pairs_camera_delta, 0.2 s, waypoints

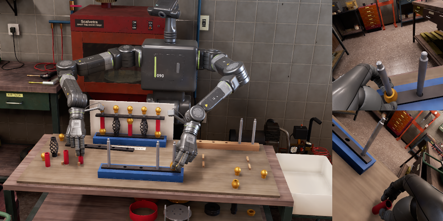R -360 174 1804, -2 95 30, 11 30 -95, 12, tips 15 33 125, 24 60 125, 6 61 125, -10 43 56, -22 42 51. L 34 216 1704, -44 87 23, -14 -31 94, 23, tips 15 -26 124, 24 -65 125, 6 -64 125, -10 -43 56, -22 -42 51. Base. Camera 1755, 3 -94 -35

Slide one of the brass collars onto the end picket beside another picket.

R: position x=+0 y=+0 z=+0 grip=-12 thumb thumb_x=+0 thumb_y=+11 thumb_z=-3 index index_x=-1 index_y=-6 index_z=-2 middle middle_x=+0 middle_y=-6 middle_z=-2 ring ring_x=+0 ring_y=+0 ring_z=+0 little little_x=+1 little_y=+0 little_z=+0 | L: position x=+0 y=+2 z=+0 rotation rx=-0.1 ry=+0.0 rz=+0.0 grip=-14 thumb thumb_x=+3 thumb_y=-12 thumb_z=-3 index index_x=-2 index_y=+7 index_z=-2 middle middle_x=+0 middle_y=+3 middle_z=-1 ring ring_x=+0 ring_y=+0 ring_z=+0 little little_x=+0 little_y=+0 little_z=+0 | base forward=+0 left=+0 turn_left=+0.0
